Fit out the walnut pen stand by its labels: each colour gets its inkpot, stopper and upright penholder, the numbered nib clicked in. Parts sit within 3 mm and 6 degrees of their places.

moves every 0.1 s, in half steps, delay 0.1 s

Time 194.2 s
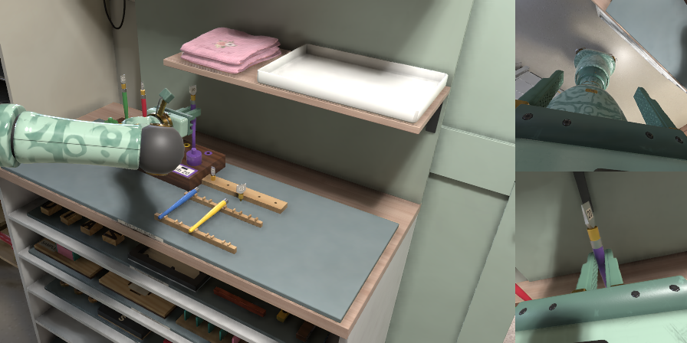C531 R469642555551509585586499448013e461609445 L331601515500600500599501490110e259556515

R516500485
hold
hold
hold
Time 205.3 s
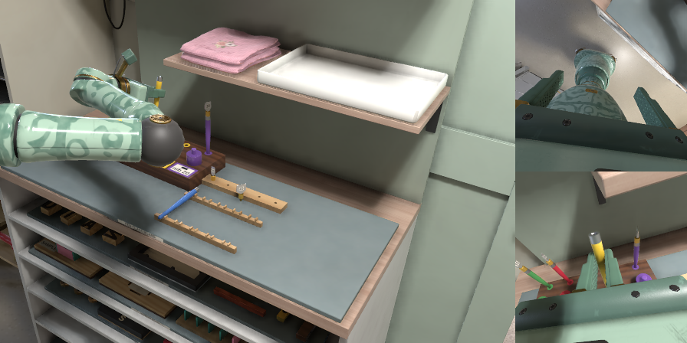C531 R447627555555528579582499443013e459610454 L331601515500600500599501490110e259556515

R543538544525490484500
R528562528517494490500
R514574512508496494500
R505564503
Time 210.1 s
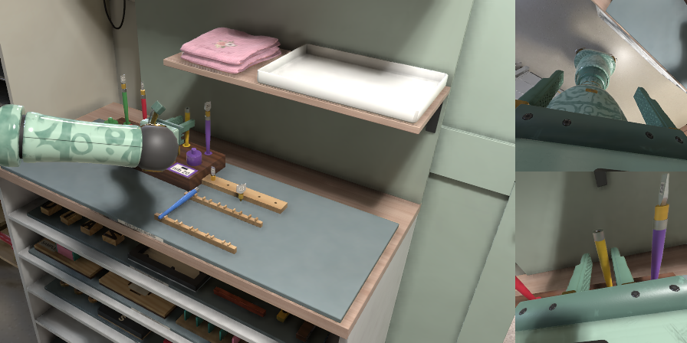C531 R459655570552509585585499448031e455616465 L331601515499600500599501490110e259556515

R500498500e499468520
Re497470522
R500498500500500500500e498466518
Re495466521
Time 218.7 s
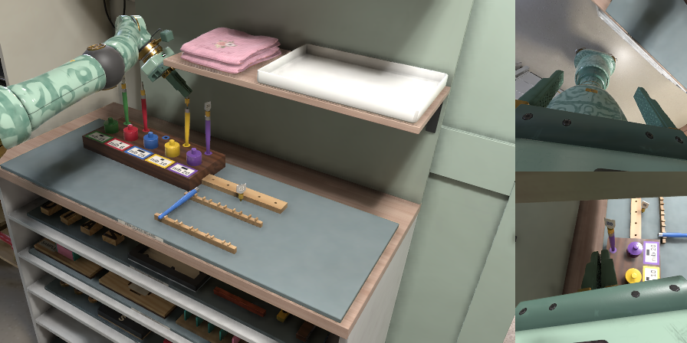C531 R460636567568570480473498404003e421595507 L331601515500600500599501490110e259556515

R499512498
R500510498
R500506498
hold
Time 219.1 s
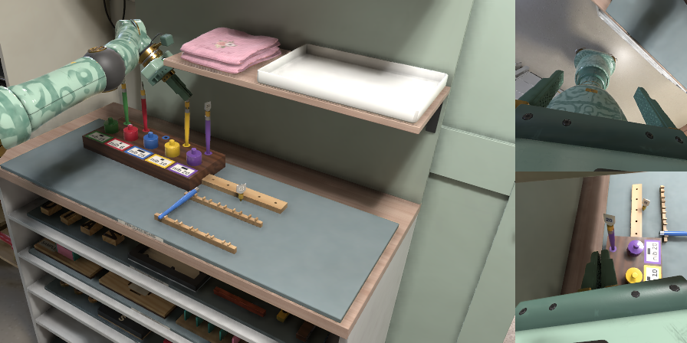C531 R460638567568570479473498404003e422596507 L331601515499600500599501490110e259556515

hold
hold
hold
R494500499
R490504500
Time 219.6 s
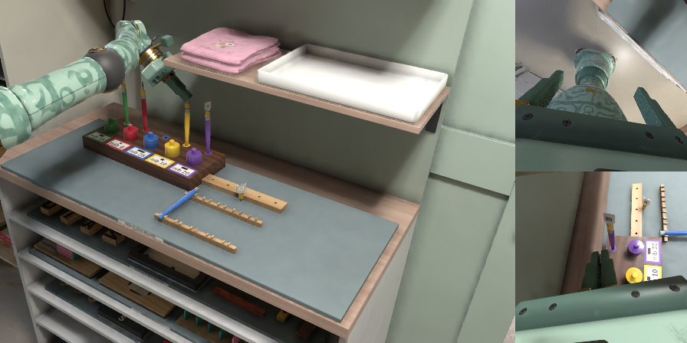C531 R459639567568570480473499404003e422596506 L331601515499600500599501490110e259556515

R492508498500500502500
R496512499
R500522498499500504500
R502530500500500506500
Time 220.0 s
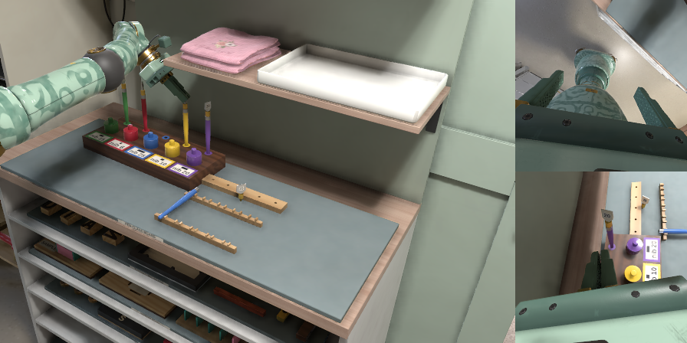C531 R458639567568570479473498404003e421597507 L330601514500600501599500490110e259556515

R504536501500502508500
R506540501
R504540501498500508500
R504540501
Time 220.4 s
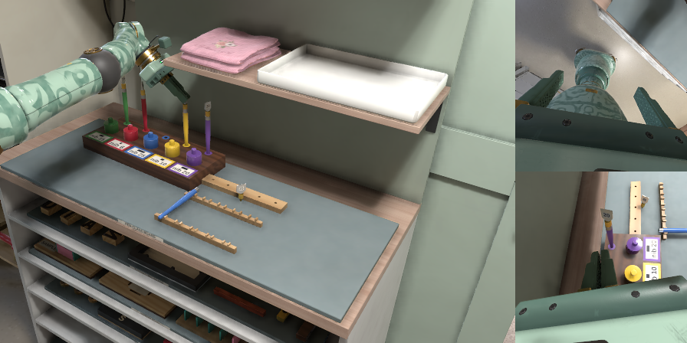C531 R458639567568570479472498404003e420598507 L330601514500600501599500490110e259556515

hold
hold
R504530501500500506500
R502518499501500504500
R502508499500500502500
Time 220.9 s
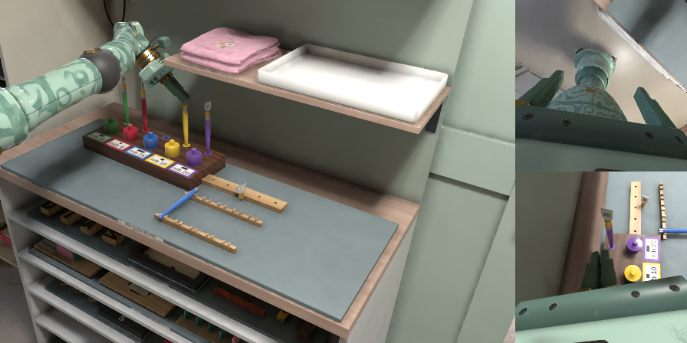C531 R458639567568570479472498404003e421597507 L330601514500600500599500490110e259556515

R502500499
R500492498
R500486498502500500500
R500486498
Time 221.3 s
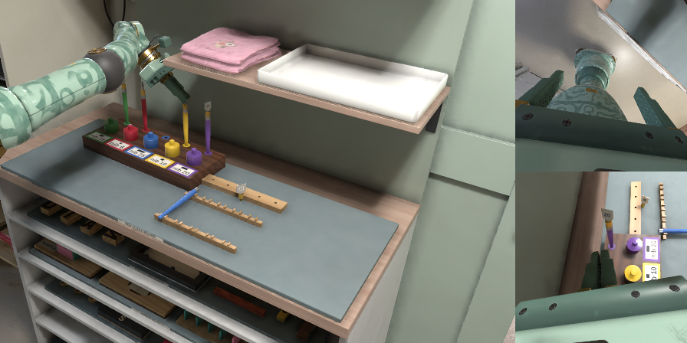C531 R458639567568570479472498404003e422596506 L331601515499600500599501490110e259556515

hold
hold
hold
R498508500
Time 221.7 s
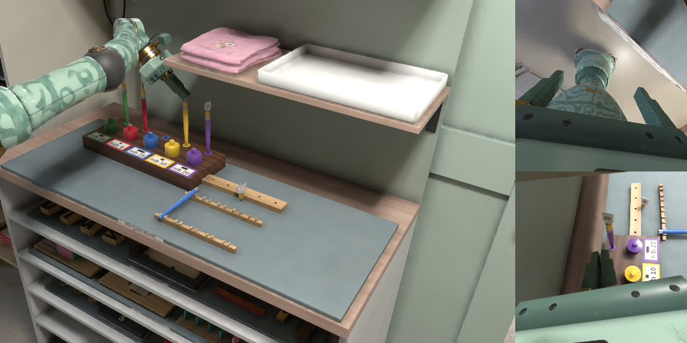C531 R458637567568571480473499404003e422596506 L331601515500600500599501490110e259556515

R499512498
R500510498
R500504500
hold
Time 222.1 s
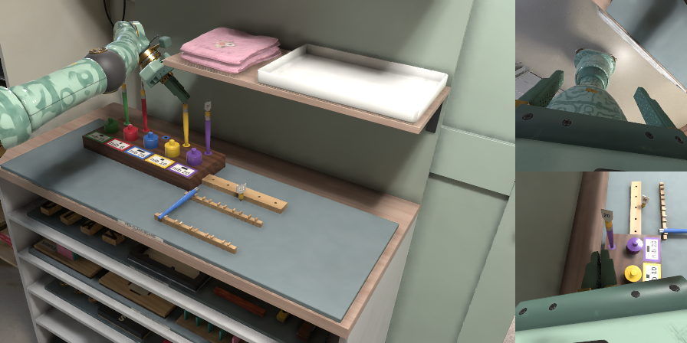C531 R458639567568570480472499404003e422597506 L331601515499600500599501490110e259556515

hold
hold
R500500498500500500527
hold
hold
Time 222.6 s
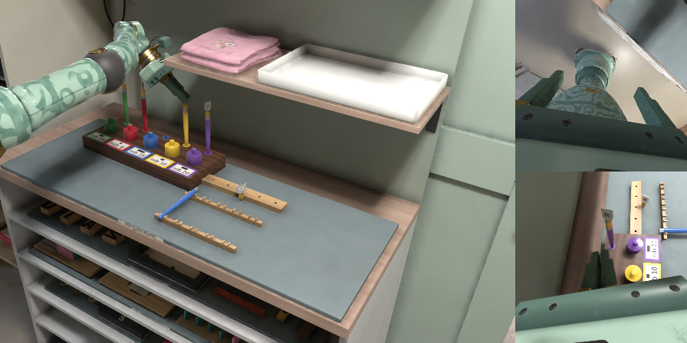C531 R458639567568570480473499404023e422597506 L331601515500600500599501490110e259556515

hold
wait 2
R498494500
R498478500
R499458498
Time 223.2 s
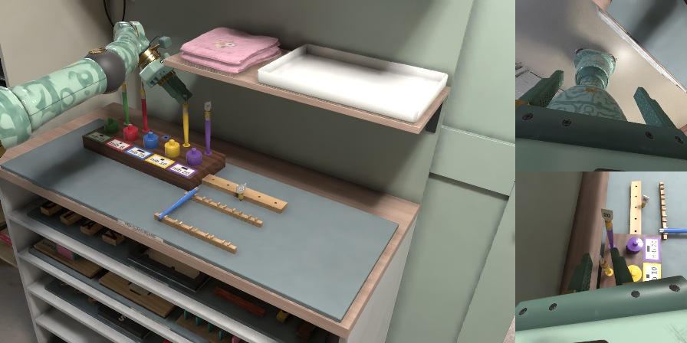C531 R458638567568570480473499404030e422596506 L331601515499600500599501490110e259556515

R499446496e499466496
R496444493500498500500
R483442485501492502500
R469448474502486507500
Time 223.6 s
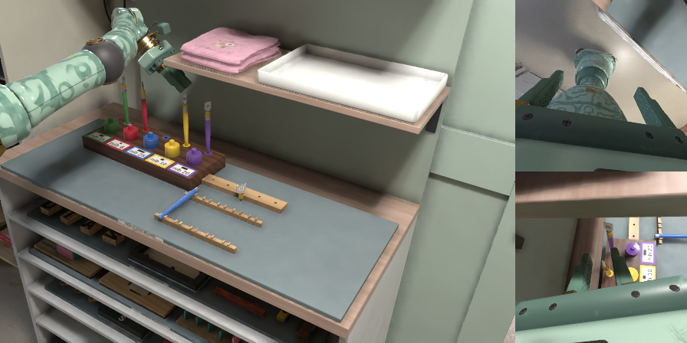C531 R456626566568571482475499403030e424589504 L331601515500600500599501490110e259556515

R455462458502478509500
R441480446501474513500
R432498435500470515500
R424512432500468516500
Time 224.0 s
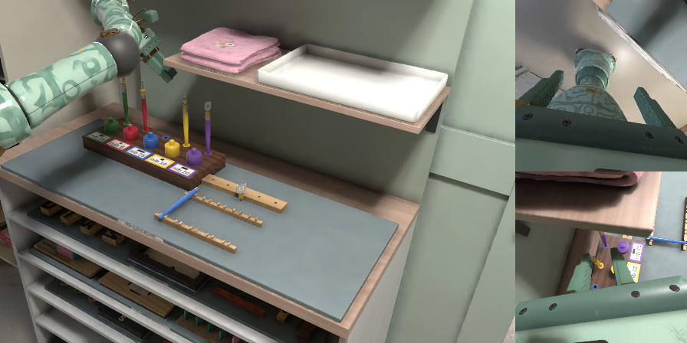C531 R446621558565576494491500400030e437582492 L331601515500600500599501490110e259556515

R423520429498466518500
R422524431498466518500
R424524432495468519500
R431524431495468519500
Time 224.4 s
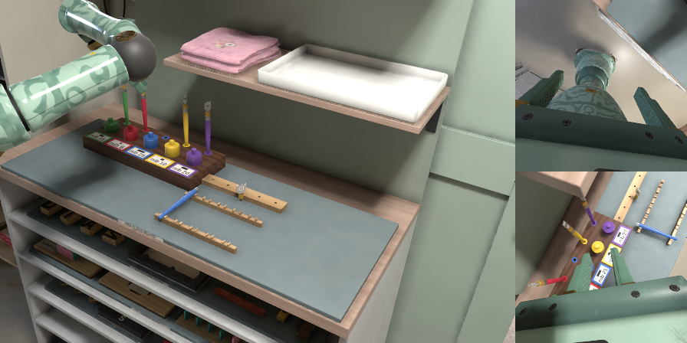C531 R430625543556583509517500401030e446581482 L331601515500600500599500490110e259556515

R453524434493468519500
R483522438491468520500
R512520443490470522500
R534522447488470524500
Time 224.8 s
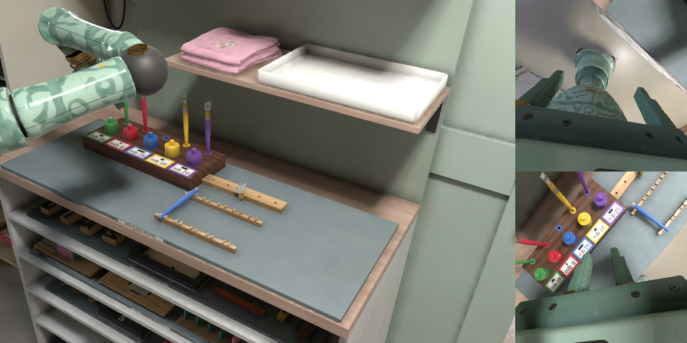C531 R423630529538591517542500409030e454587470 L331601515500600500599500490110e259556515

R548520450486470523500
R554518450486472521500
R556518450484472521500
R558518451483472520500
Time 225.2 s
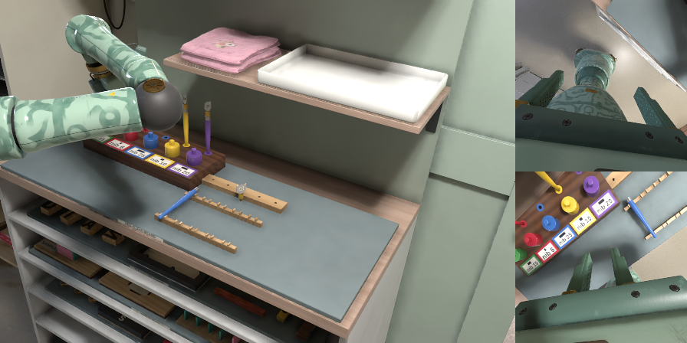C531 R434634518519597515560500420030e461595450 L331601515500600500599500490110e259556515

R558520449483472518500
R558524449483472518500
R556538448482472516500
R555552452482472514500
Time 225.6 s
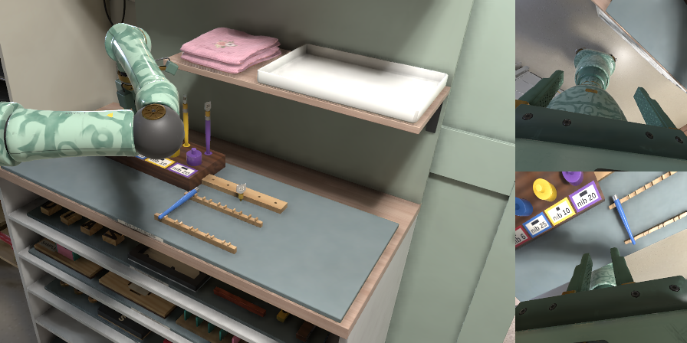C531 R445638509505600507574501433030e462599436 L331601515500600500599500490110e259556515

R548568458483476512500
R537576466485482509500
R525582473490486506500
R517582482495490505500
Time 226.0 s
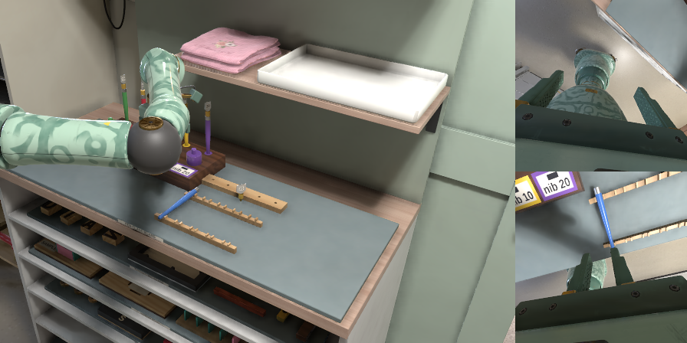C531 R455653501497600496583501445030e461600431 L331601515500600500599500490110e259556515

R511580488497494503500
R508572494
R503556497500498500500
R500538498
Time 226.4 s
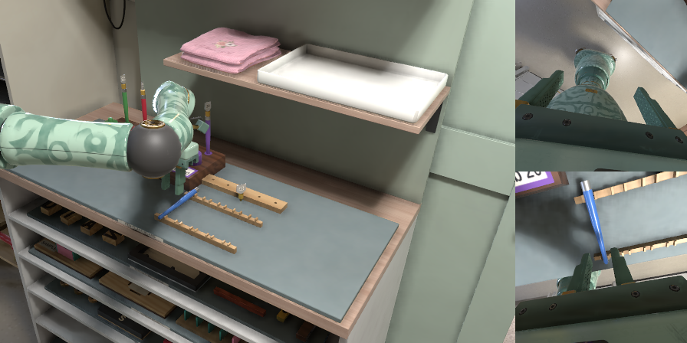C531 R457670499495600493586501448030e461601432 L331601515500600500599501490110e259556515

R498520500
hold
hold
hold
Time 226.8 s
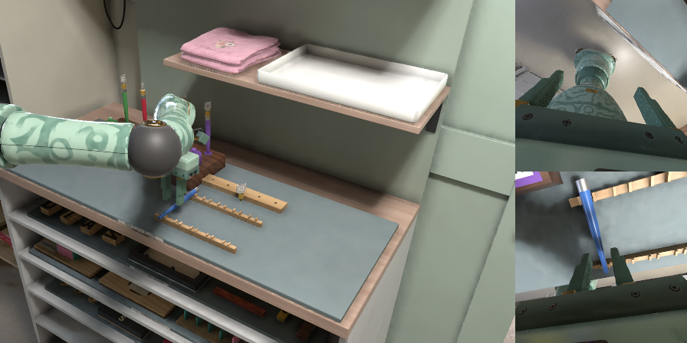C531 R457674499495600493586501449030e461602433 L331601515500600500599501490110e259556515

R510504519
R521512538
R526520546500498500500
R524524543
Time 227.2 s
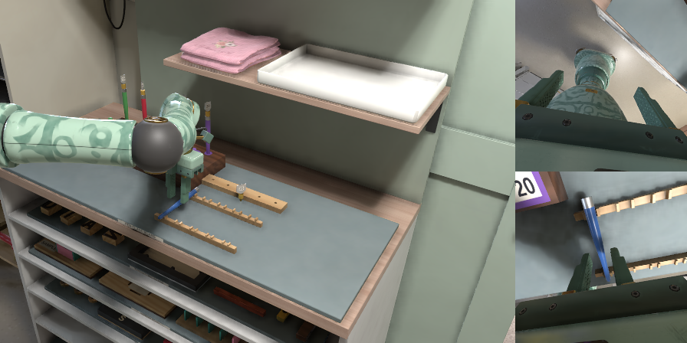C531 R461676505495600493586501449030e462602439 L331601515499600500599501490110e259556515

R520524534
R513522524500500500500
R508512510
hold
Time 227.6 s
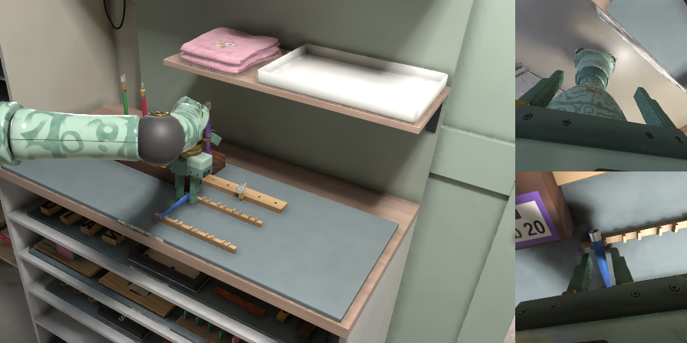C531 R464681510495600493586501449030e461604446 L331601515499600500599501490110e259556515

R500498500
hold
R498500500500500500470 Le503516511
hold
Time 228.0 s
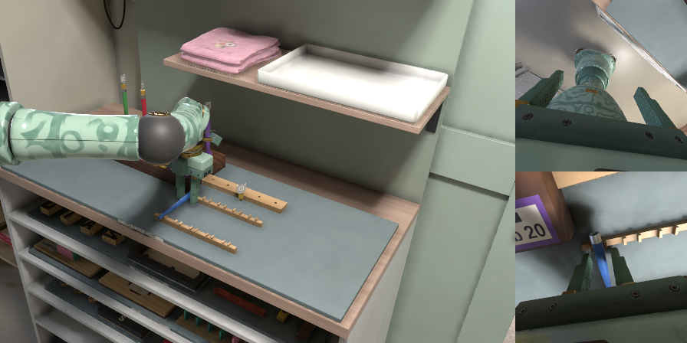C531 R464680511495600493586501449019e461604446 L331601515499600500599501489110e259557516

hold
hold
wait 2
R500478500
R498454501
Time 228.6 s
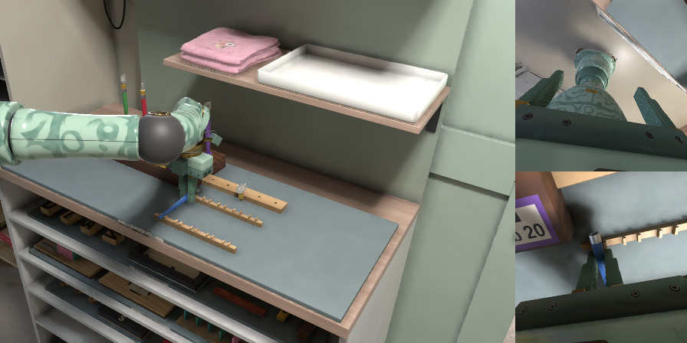C531 R464680510495600493586501449013e461603446 L331601515499600500599501490110e260558516

R493436502502502499500
R486430507505504495500
R473428516510510492500
R457428522513516491500
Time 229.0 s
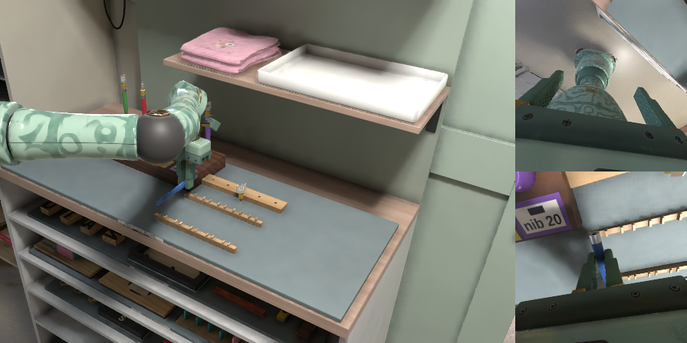C531 R461665512498600498584501446013e462601443 L331601515499600500599501490110e259558516

R441436530517520488500
R427446535521522483500
R421452536523524481500
R419456533523524481500
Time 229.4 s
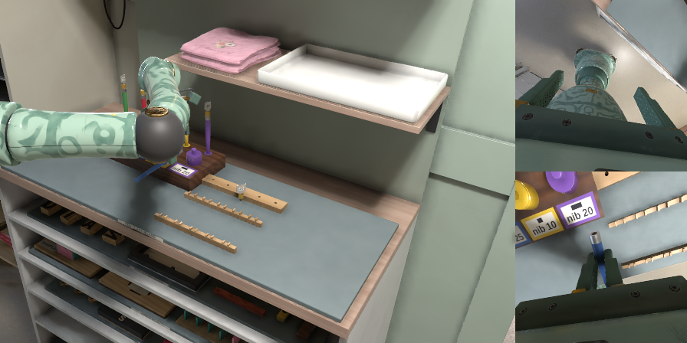C531 R447653519510599511575500434013e461600445 L331601515499600500599501490110e260558516

R418456533521526481500
R418454533520526478500
R421454536520522476500e480476588
R426454541521518474500e469464597
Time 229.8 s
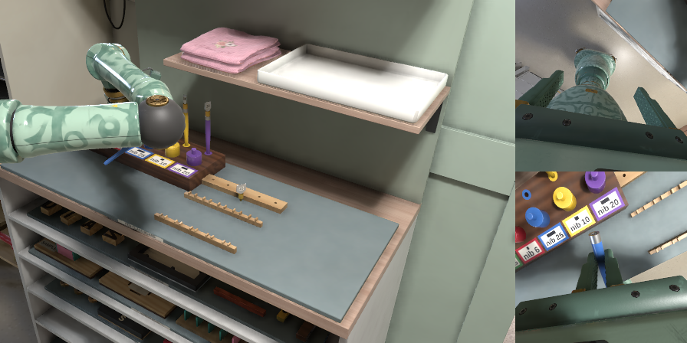C531 R431645526526594521563500423013e459597459 L331601515499600500599501490110e260558516

R436454548521514472500
R450456551521510472500
R467458556522502470500
R483460560522496468500
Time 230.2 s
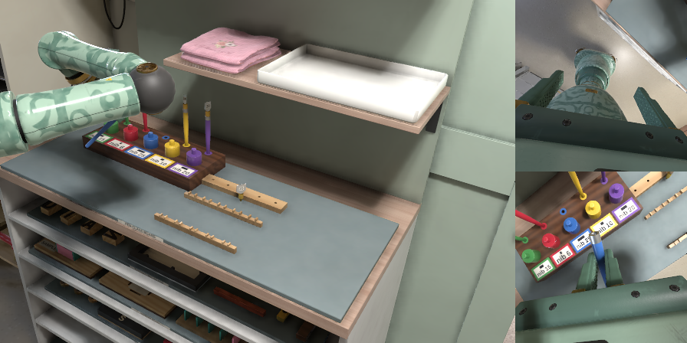C531 R419635536547583531556499417013e450589478 L331601515499600500599501490110e260558516

R499466560522490470500
R514472559521486472500
R525474558523482475500
R530478555523480475500
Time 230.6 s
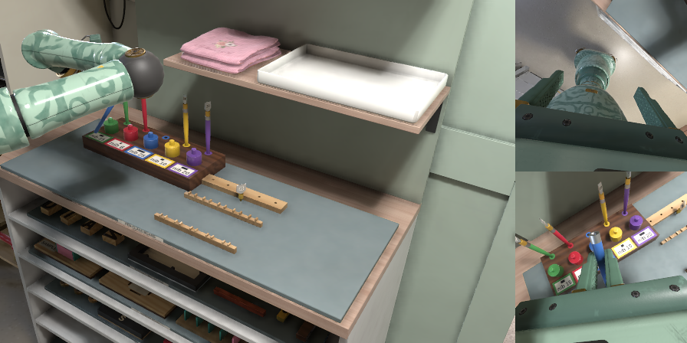C531 R420629549560565546562499422013e447591483 L331601515499600500599501490110e260558516

R532480551523480475500
R533482548523480475500
R534482546524480477500
R534486544526478478500
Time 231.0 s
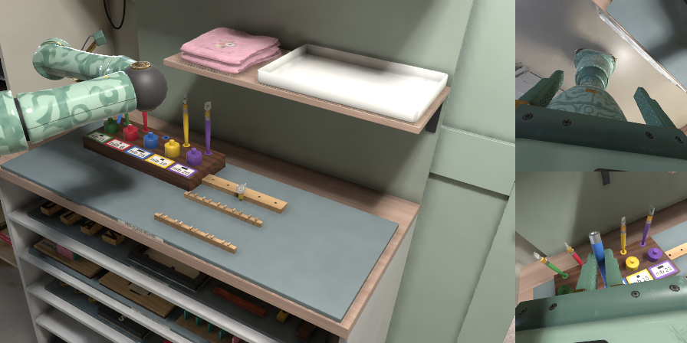C531 R428624562562542566573499432013e449597480 L331601515500600500599500490110e259558516

R537496542526478480500
R537510540526480480500
R536534536525482482500
R531558531522484485500
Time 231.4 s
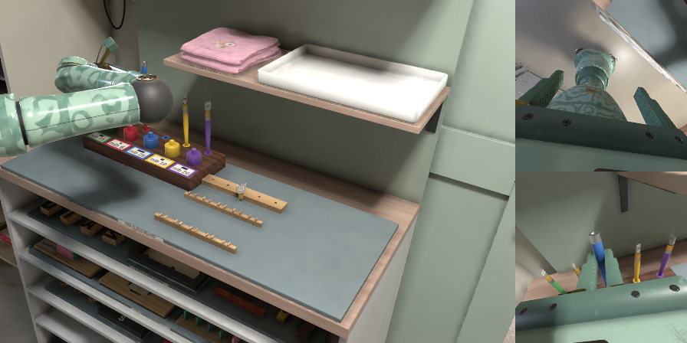C531 R434625570557522579581499441013e452602475 L331601515500600500599500490110e259558516

R522572520515486489500
R512574509508492494500
R506562501e494520509
R502542499
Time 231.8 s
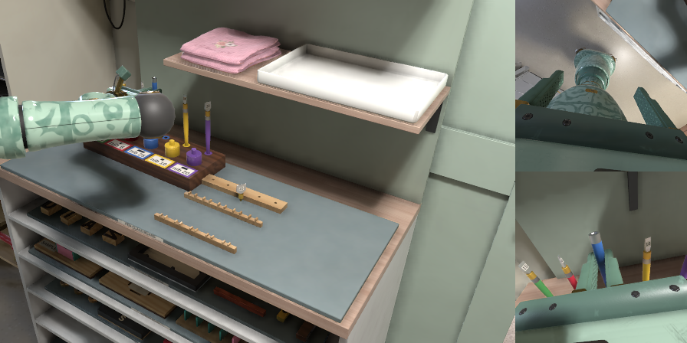C531 R438641574552510585585499448013e452608476 L331601515500600500599501490110e259558516

R502522499500500500500
hold
hold
hold
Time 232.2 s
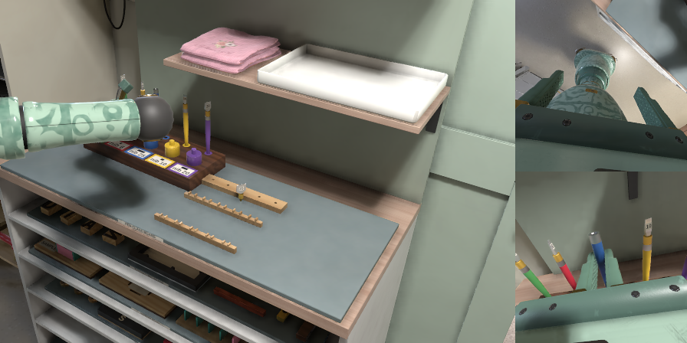C531 R439644574552510585585498448013e451609476 L331601515500600500599501490110e259558516

R505498512
R513500524
R515502529
R516504527
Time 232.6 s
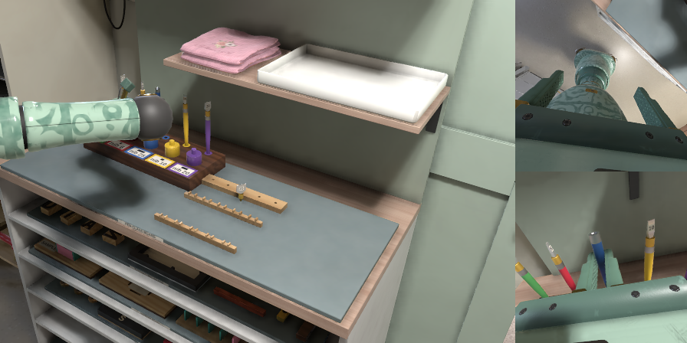C531 R441644577552510585585499448013e450609478 L331601515500600500599501490110e259558516

R508504517
R503506505
R500510500
R499512498
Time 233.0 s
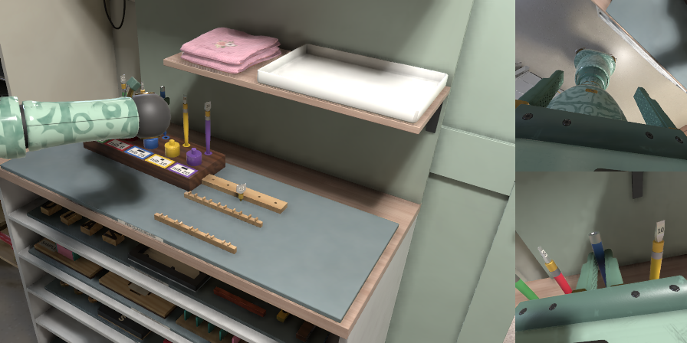C531 R442646580552510585585499448013e449609479 L331601515500600500599501490110e260558516

R499512498
R500512500
R500508500
hold
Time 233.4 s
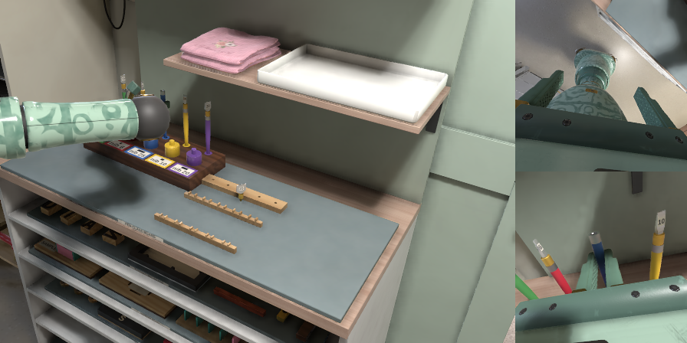C531 R442648580552510585585498447013e449611480 L331601515500600500599501490110e260558516

hold
hold
hold
R499518498
R499534498
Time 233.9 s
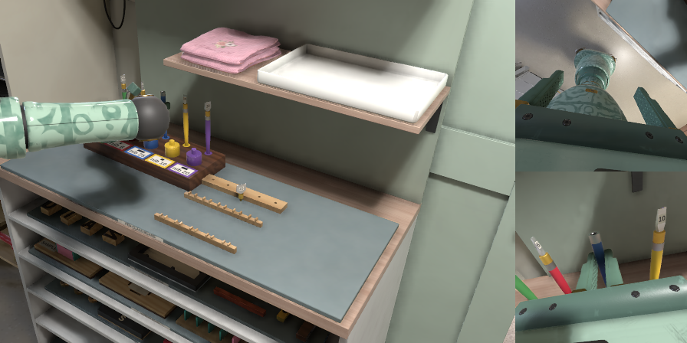C531 R442649580552510585585498447013e449611480 L331601515500600500599501490110e260558516

R498536500
R498524500
R499512498
hold
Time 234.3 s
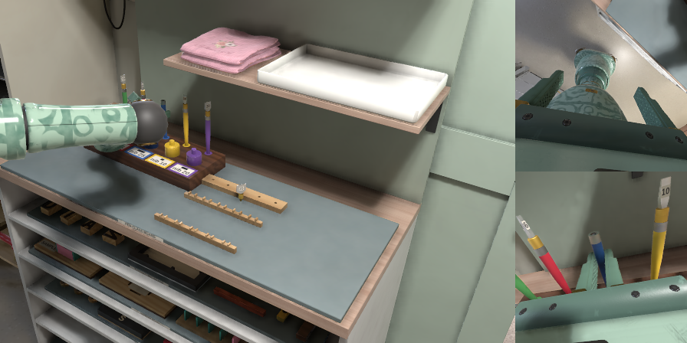C531 R442655580552510585585498447013e447614481 L331601515500600500599501490110e260558516

hold
R498500500500500502518
hold
hold
